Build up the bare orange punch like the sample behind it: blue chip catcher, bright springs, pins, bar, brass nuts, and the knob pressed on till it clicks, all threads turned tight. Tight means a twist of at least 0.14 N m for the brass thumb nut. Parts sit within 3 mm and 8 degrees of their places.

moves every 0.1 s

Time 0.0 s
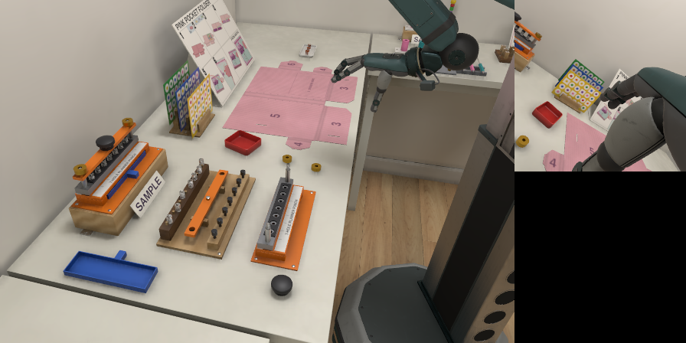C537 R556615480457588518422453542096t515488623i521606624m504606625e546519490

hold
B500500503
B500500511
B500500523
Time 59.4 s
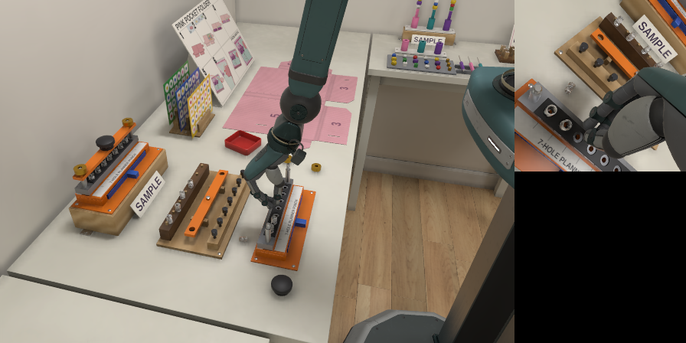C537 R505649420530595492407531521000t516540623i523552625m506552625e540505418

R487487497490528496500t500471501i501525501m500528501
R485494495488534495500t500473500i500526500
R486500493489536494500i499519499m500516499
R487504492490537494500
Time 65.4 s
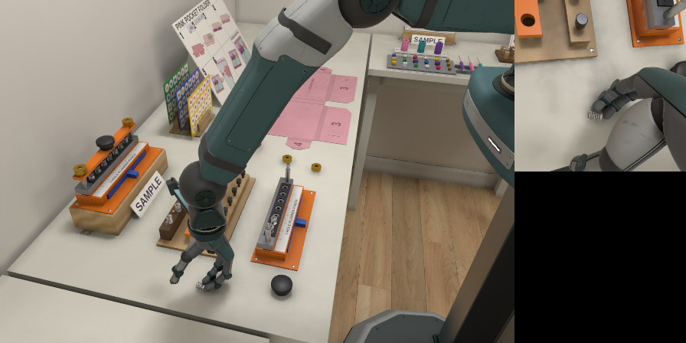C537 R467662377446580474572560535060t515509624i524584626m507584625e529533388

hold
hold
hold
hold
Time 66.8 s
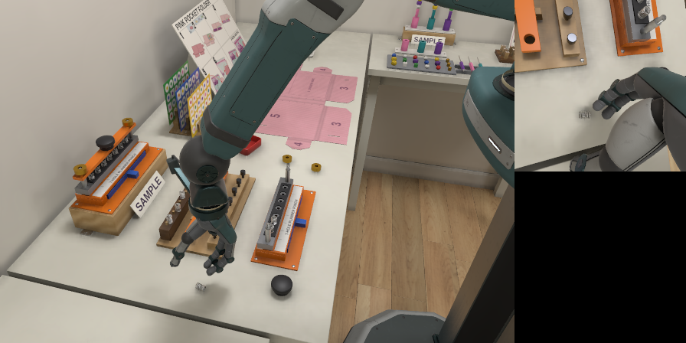C537 R468651378446580474572560534061t515509624i524585626m507584625e532523389

Rt500492501i496510501m498481489
Rt500485500i494517499m499463469
Rt500482498i494517497m500467460
Ri495511497m502481463
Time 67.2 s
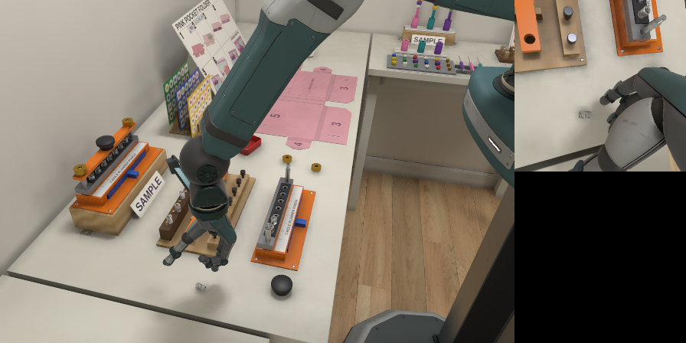C537 R468651378446580474572560534067t515492624i518603625m505546590e532523389

hold
hold
Rm500500496
hold
hold
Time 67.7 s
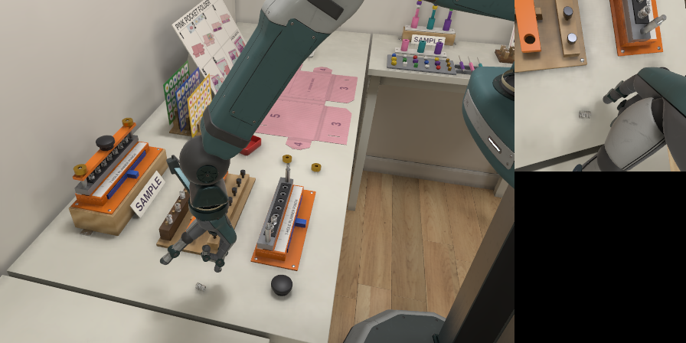C537 R468651378446580474572560534072t515488623i516606624m506544574e532523389

hold
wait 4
R500500502500483504500t500515501i499484500
R500500504500466508500t500517499i499482497
R500500505501458510500t500515497i500484494
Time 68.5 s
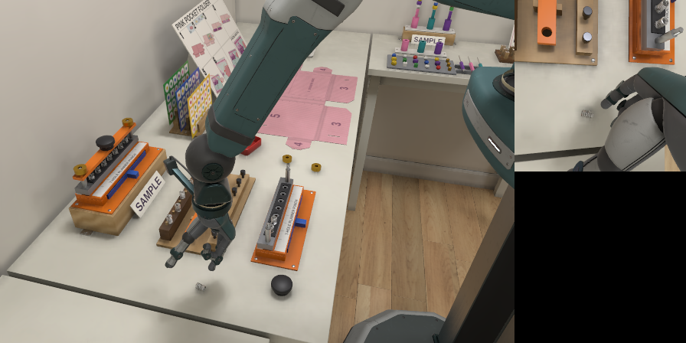C537 R468651378449577461559564550053t515500624i515592624m506544574e532521390

R500500505503458510500t500511491i501486484
R500500504504458510500t501511484i501488486
R499500503506459510500t501511486i501490490
R498500503507459511500t501511491i501491498
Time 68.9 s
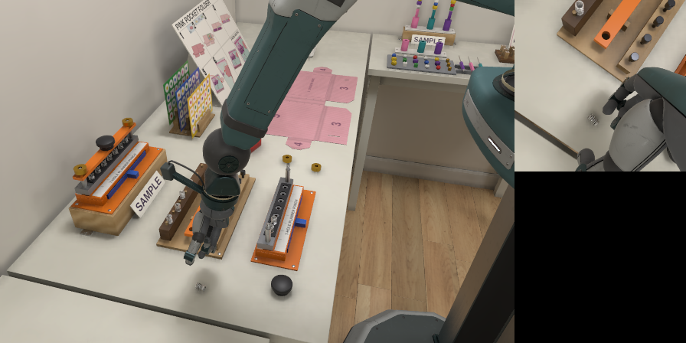C537 R468650379469574440510565575030t517515610i516575608m506544574e533519394

R498501502509459511500t501510497i501495500
R498501501510459511500t500505499i500495500
R498501501512460511500i501496500
R498500500513460511500
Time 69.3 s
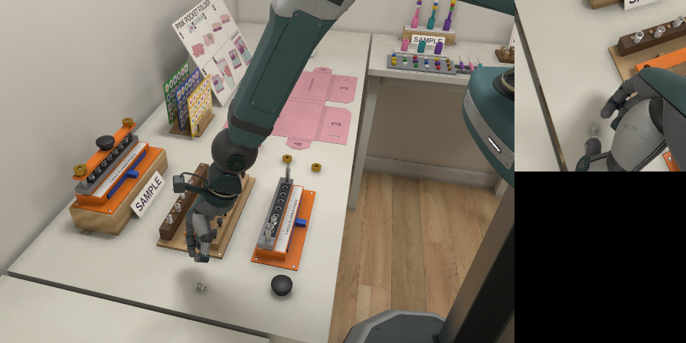C537 R468651379493580440455551573018t517523606i517569608m506544574e532519396

R499501499514461511500t500501500i500498500
R499502499515461512500t501503500
R499502498517462512500
R498503498518463512500t500503499i500496499m500500499
